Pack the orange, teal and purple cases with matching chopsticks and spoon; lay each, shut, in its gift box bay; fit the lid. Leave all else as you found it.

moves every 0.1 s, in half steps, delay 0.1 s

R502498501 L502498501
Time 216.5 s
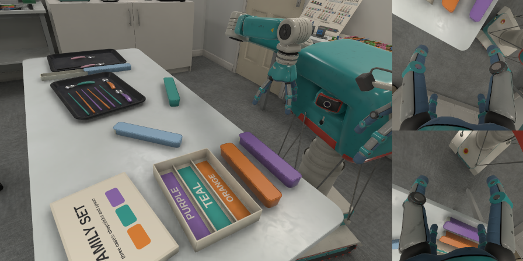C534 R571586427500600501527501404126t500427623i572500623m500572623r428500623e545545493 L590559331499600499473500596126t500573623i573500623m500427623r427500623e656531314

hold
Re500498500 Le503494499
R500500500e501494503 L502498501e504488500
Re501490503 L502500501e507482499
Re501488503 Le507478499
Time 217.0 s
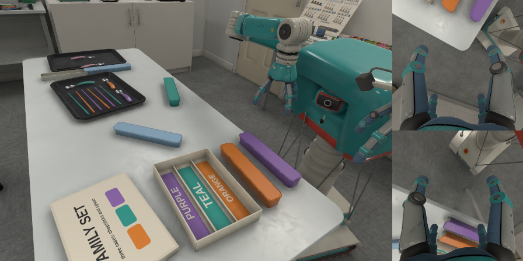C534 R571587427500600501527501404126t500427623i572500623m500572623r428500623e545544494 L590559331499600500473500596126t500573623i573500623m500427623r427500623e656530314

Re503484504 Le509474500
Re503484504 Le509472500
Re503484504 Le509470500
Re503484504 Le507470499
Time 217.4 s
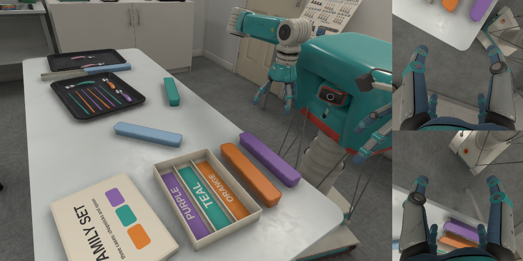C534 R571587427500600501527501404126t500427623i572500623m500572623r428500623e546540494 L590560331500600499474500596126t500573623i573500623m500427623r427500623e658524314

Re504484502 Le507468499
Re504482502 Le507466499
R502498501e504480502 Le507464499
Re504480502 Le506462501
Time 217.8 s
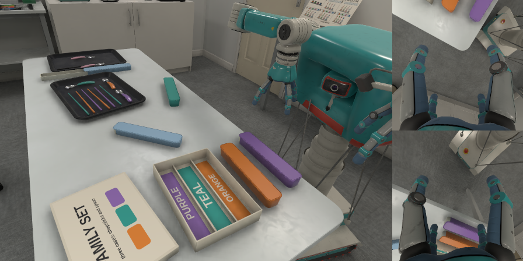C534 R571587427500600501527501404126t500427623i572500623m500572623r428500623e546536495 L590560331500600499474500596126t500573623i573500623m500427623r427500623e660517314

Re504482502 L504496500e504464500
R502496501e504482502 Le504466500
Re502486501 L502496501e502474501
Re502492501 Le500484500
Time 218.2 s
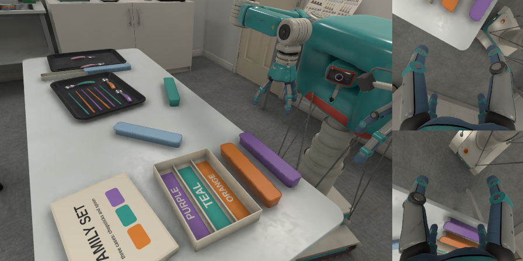C534 R571586427500600501527501404126t500427623i572500623m500572623r428500623e547532495 L590559330500600499474500596126t500573623i573500623m500427623r427500623e661508314

R500496500
hold
hold
hold
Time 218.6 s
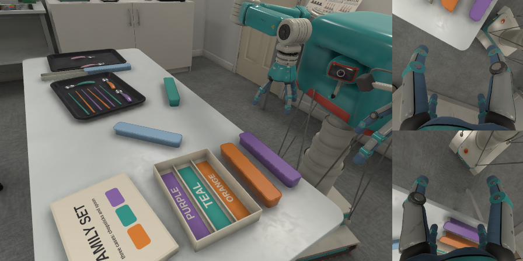C534 R571587427500600501527501404126t500427623i572500623m500572623r428500623e547531496 L590560331500600499474500596126t500573623i573500623m500427623r427500623e660506314

hold
R493494521500494500500t500502500i498500500m500498500r502500500 L493504505500482500500t500497500i497500500m500503500r503500500
R482492543500488500500t500511500i489500500m500489500r511500500 L480512512500464500500t500489500i489500500m500511500r511500500e476500499
R472490567500482500500t500512500i488500500m500488500r512500500 L469520520500446500500t500488500i488500500m500512500r512500500e463500501
R465490583500476500500t500510499i489500499m500489499r511500499 L464528522500434500500t500490500i489500500m500511500r511500500e456492506
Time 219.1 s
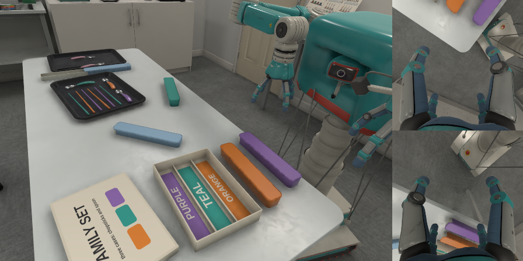C534 R569586432500600501531501405124t500431624i569500624m500569624r431500624e546531500 L587561332499600500461500592123t500568623i568500624m500432624r432500624e658506314

R460488598500470500500t500507499i490500499m500490499r510500499 L460530524500428500500t500493500i489500500m500511500r511500500e451484512
R456486606499468502500t500506500i489500500m500489500r511500500 L459530526499424502500t500494500i489500500m500511500r511500500e449482516
R455486607500468500500t500505500i488500500m500488500r512500500 L460532524499422502500t500495500i490500500m500510500r510500500e448486518
R454486609502468501500t500506500i488500500m500488500r512500500 L460532524500424500500t500495500i496500500m500504500r504500500e447486520
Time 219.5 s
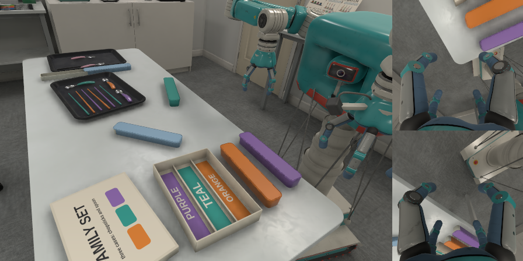C534 R560584452500600500551500414097t500443623i554500623m500554623r446500623e544531523 L578568337500600499419500559097t500556624i554500624m500446624r446500624e647503317

R454486609502468501500t500507500i488500500m500488500r512500500 L457532525500424500500t500493500i497500500m500503500r503500500e445500514
R455486607500468500500t500508500i490500500m500490500r510500500 L459532526500424500500t500499500i494500500m500506500r506500500e446508512
R455486607500468500500t500509500i495500500m500495500r505500500 L460532524499424502500t500490500i478500497m500522497r522500497e448504518
R456486606502468501500t500509500i496500500m500496500r504500500 L458530523499424502500t500498500i500500499m500500499r500500499e447498524
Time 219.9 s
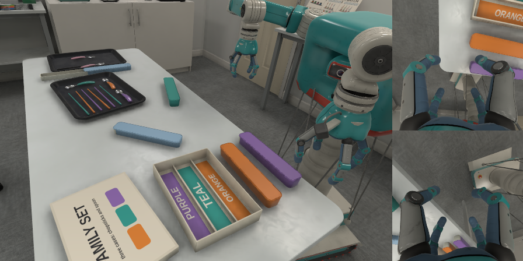C534 R549581476500600500570500429076t500451623i540500623m500540623r460500623e551530549 L569576342500600500400500504085t500550624i548500623m500452623r452500623e635503320

R461488595502472501500t500503500i498500500m500498500r502500500 L460530524500422500500i505500500m500495500r495500500e448498527
R465488579500476500500t500506499i487500497m500487497r513500497 L460530524500422500500e447502528
R476490559500482500500t500503500i499500500m500499500r501500500 L458532523500424500500e447504531
R484492539501488503500t500506500i493500499m500493499r507500499 L458532523499424502500i502500500m500498500r498500500e447508531
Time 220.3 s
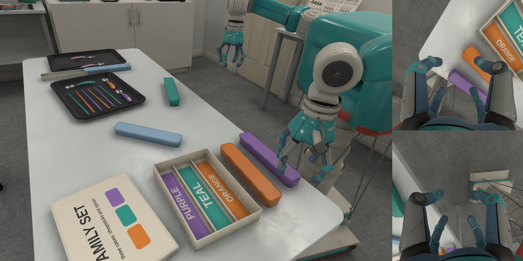C534 R540579497500600500584500445063t500459623i535500623m500535623r465500623e562528566 L559584348500600500415500448080t500548624i546500623m500454623r454500623e622502326

R492496520502494501500t500502500i505500501m500505501r495500501 L461530522499428502500e455520521
R498496508500498500500 L464526522500434500500e458522519
L474520516500450500500
L483510511499466502500
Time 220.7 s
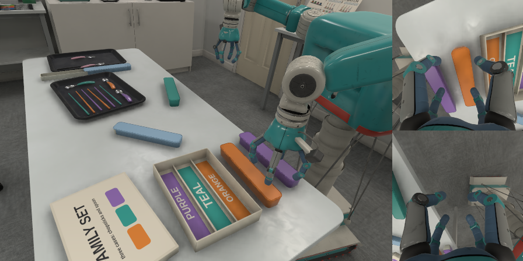C534 R537579503500600500587500450057t500463623i534500623m500534623r466500623e565528570 L550591352500600500454500411082t500548624i547500623m500453623r453500623e612506331

L493504505500482500500
L498500504500494500500
hold
L502496501
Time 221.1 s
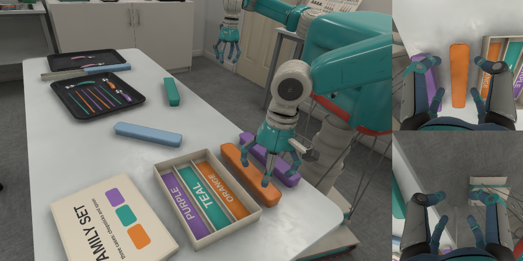C534 R537579503500600500587500450060t500463623i536500623m500536623r464500623e565528570 L547593354500600500470500405082t500548624i547500623m500453623r453500623e609507334

hold
hold
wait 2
R502494501 L503494499
hold
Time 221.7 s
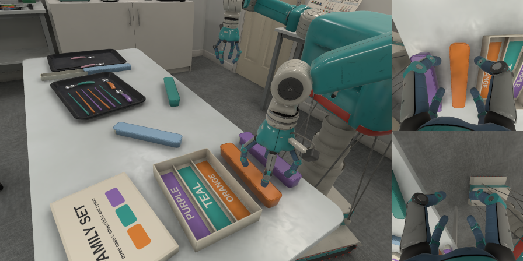C534 R537579503500600500587500450060t500463623i536500623m500536623r464500623e565528570 L547593354500600500469500405082t500548624i547500623m500453623r453500623e609507334

hold
L502496501
hold
L502500501
L500514500
R503498499 L498530499
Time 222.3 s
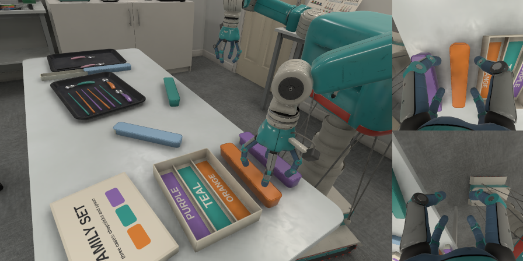C534 R537578503500600500587500450060t500463623i536500623m500536623r464500623e565527570 L547593354500600500469500405082t500548624i547500623m500453623r453500623e609507334

L498538499
L500538500
L500532500
L502524501
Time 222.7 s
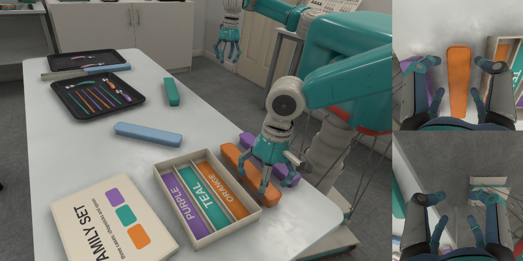C534 R537578503500600500587500450060t500463623i536500623m500536623r464500623e565528570 L547602354500600500469500405082t500548624i547500623m500453623r453500623e606511334

R502496501 L502514501
hold
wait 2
Lt500495500i495500500m500505500r505500500
hold
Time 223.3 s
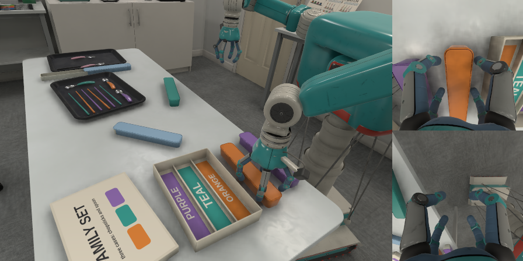C534 R537578503500600500587500450060t500463623i536500623m500536623r464500623e565527570 L547605354500600500469500405082t500548624i547500623m500453623r453500623e605513334

Li495500500m500505500r505500500
Lt500495500i495500500m500505500r505500500
Lt500495500i495500500m500505500r505500500
Lt500495500i495500500m500505500r505500500
Lt500494500i495500500m500505500r505500500
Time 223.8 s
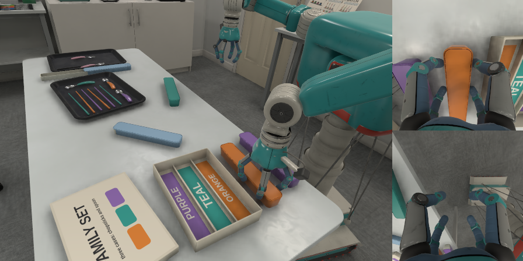C534 R537578503500600500587500450060t500463623i536500623m500536623r464500623e565527570 L547605354500600500469500405068t500540624i540500623m500460623r459500623e605513334

Lt500499499i499500500m500502500r501500500
Lt500491497i487500497m500513497r513500497
Lt500482494i474500492m500525492r525500492
Lt500475491i466500486m500534486r534500486
Lt500477492i468500487m500532487r532500487
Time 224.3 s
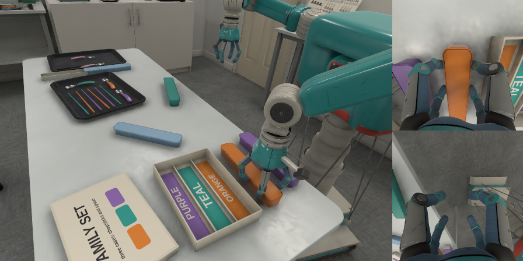C534 R537578503500600500587500450060t500463623i536500623m500536623r464500623e565527570 L547605354500600500469500405059t500536622i537500623m500464623r463500623e605513334

L502486501
L502466501
L502448510500502500500
L502436526
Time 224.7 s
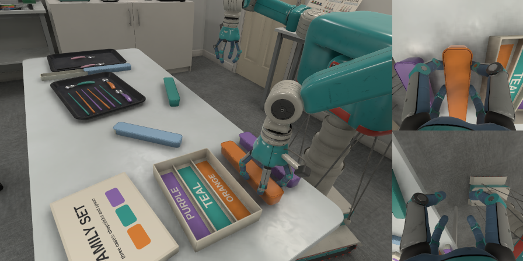C534 R537578503500600500587500450060t500463623i536500623m500536623r464500623e565527570 L547602354500600500469500405058t500535622i536500622m500464622r464500622e606511334

R502498501 L505438543500502500500
L505454559500504500500
L503470558
L503480542500502500500
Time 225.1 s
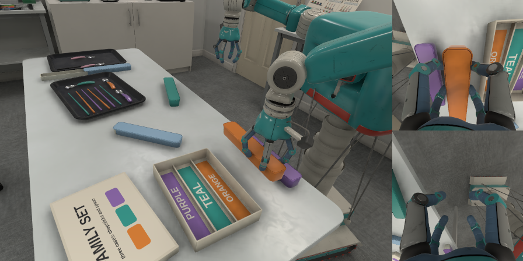C534 R537578503500600500587500450060t500463623i536500623m500536623r464500623e565527570 L547590363500600500467500406058t500535622i536500622m500464622r464500622e607505337

L503486524502502501500
L502492513
hold
hold
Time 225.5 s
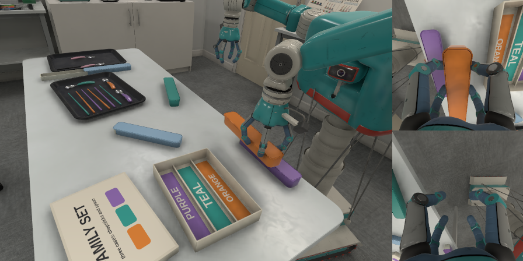C534 R537578503500600500587500450060t500463623i536500623m500536623r464500623e565527570 L547587369500600500466500406058t500535622i536500622m500464622r464500622e606503339

hold
B501500500
B507500496
B519500488
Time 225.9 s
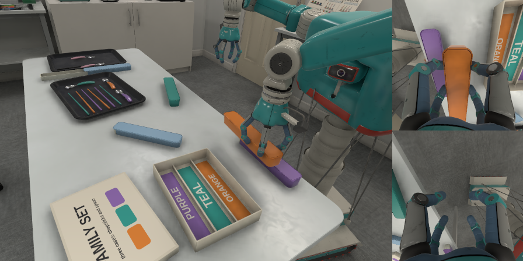C534 R537578503500600500587500450060t500463623i536500623m500536623r464500623e565527570 L547587369500600500466500406058t500535622i536500622m500464622r464500622e606503339

B532499479
R497500501 L496500503 B543499472
B552498468
B558496466
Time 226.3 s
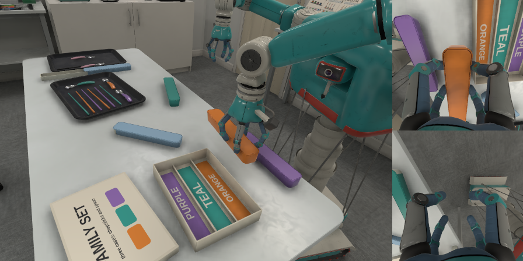C534 R527578505499600500584500445060t500463623i536500623m500536623r464500623e558527571 L530587372500600500461500408058t500535622i536500622m500464622r464500622e587503339

L497498501 B560495468
B558495474
B554494483
L504496497 B546493490
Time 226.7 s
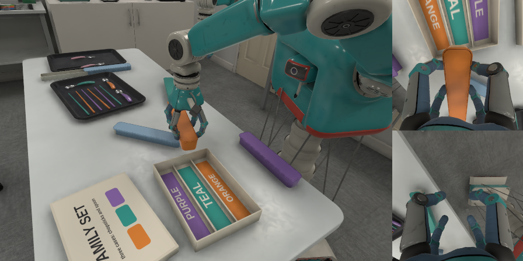C534 R510578515500600500576500435060t500463623i536500623m500536623r464500623e550527576 L494587382500600500449500414058t500535622i536500622m500464622r464500622e547503342

B535493501
L507494499 B522492510
B510492519
B506492524
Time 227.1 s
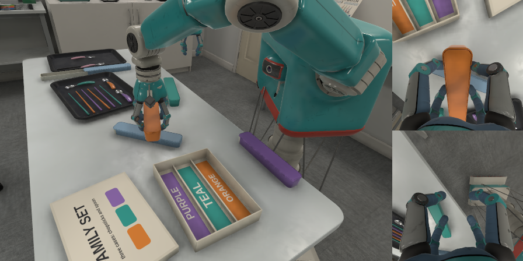C534 R499578520500600500571500430060t500463623i536500623m500536623r464500623e543527579 L475588389500600500444500417058t500535622i536500622m500464622r464500622e525503345

R501496498 B508493526
L500498500 B512494540
B516495555
R499498497 B519496568
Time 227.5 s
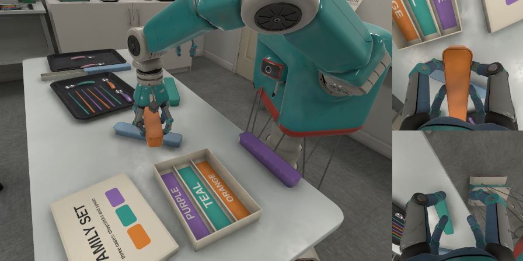C534 R492578514500600500576500435060t500463623i536500623m500536623r464500623e531527575 L478587381500600500449500414058t500535622i536500622m500464622r464500622e529503341

B521498578
R499498497 L501498498 B522501584
B522503584
B522506576
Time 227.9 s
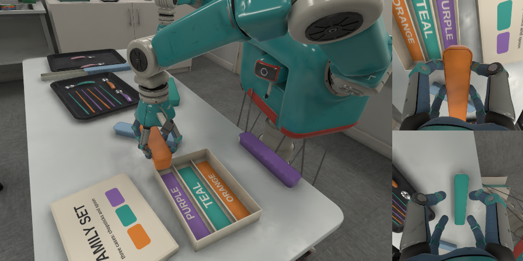C534 R472578492500600500587500451060t500463623i536500623m500536623r464500623e499528560 L484587359500600500467500406058t500535622i536500622m500464622r464500622e543503330

B521509563
R502498501 B518511547
B515514529
L501496503 B512516513
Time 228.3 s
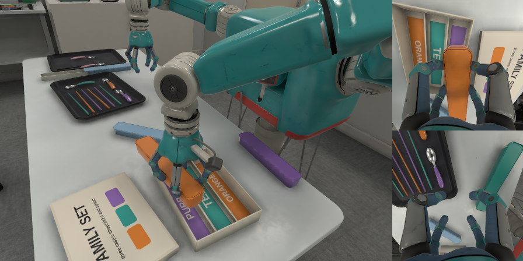C534 R455578461500600500596500474060t500463623i536500623m500536623r464500623e465528533 L499587335500600500491500400058t500535622i536500622m500464622r464500622e564503321

R502498505 L498496504 B507517499
hold
Lt500479493i468499487r531499487
hold
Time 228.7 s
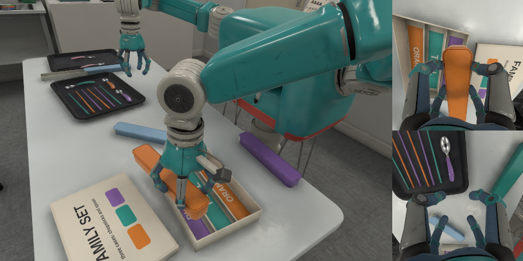C534 R451578456500600500597500477060t500463623i536500623m500536623r464500623e459527528 L499587331500600500494500400057t500535622i536500622m500464622r464500622e564503319

hold
hold
R502496501 L502496501
hold
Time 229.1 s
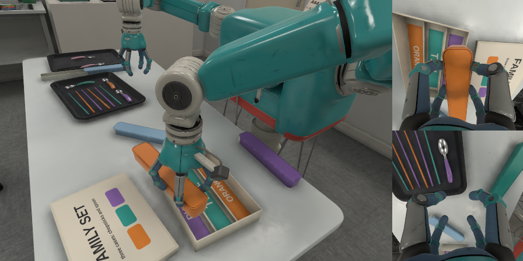C534 R452578457500600500597500477060t500463623i536500623m500536623r464500623e459528529 L499587331500600500494500400058t500535622i536500622m500464622r464500622e564503319

hold
B500500500
Le502510492
Le508526480
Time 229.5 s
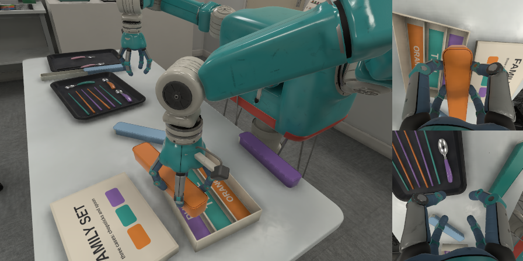C534 R452578456500600500597500477060t500463623i536500623m500536623r464500623e459527529 L499587331500600500494500400058t500535622i536500622m500464622r464500622e564503319

Le510532476
L502498501e508536477
Le508538477
Le507540479
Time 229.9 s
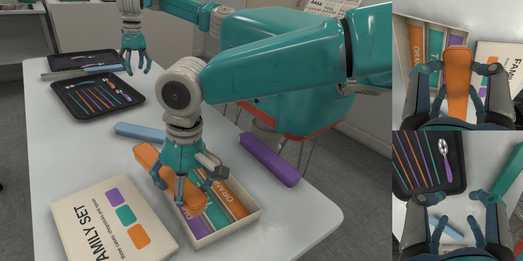C534 R452578456500600500597500477060t500463623i536500623m500536623r464500623e459528529 L499587331500600500494500400058t500535622i536500622m500464622r464500622e566509315

L498496512e497530489
L492496537500502500500
L484496564500504500500i469499487m501532487r531499488
L479498588500506500500i469499487m501532487r531499488
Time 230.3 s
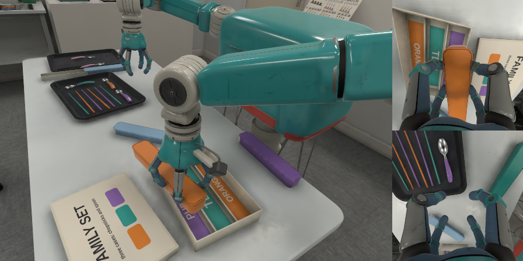C534 R452578456500600500597500477060t500463623i536500623m500536623r464500623e459527529 L498587335500600500494500400058t500535622i536500622m500464622r464500622e565515313

L475496604500506500500i469499487m501531487r531499488
L472496614500508500500i469499487r531499487
L470498617502508501500i469499487r531499487
L470498617502506501500i469499487r531499487
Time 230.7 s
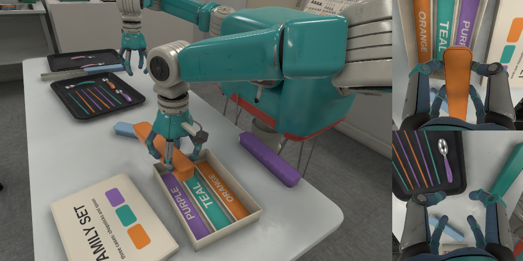C534 R452578456500600500597500477060t500463623i536500623m500536623r464500623e459527529 L492587357500600500489500401057t500535622i536500622m500464622r464500622e553514322

L471496616500506500500i469499487r531499487
L470496617499508502500i469499487r531499487
L470496617499508502500i469499487r531499487
L470496617502506501500i469499487r531499487
